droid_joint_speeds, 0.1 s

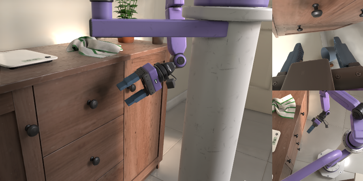R joints 33 -42 95 103 97 63 -127, 301 153 704, -18 87 -47, 37 -38 -85, 70. Camera -417 238 980, 93 -16 -34, -16 -99 2

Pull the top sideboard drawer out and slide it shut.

[0.00, 0.00, 0.00, 0.00, 0.00, 0.00, 0.00, 0.26]
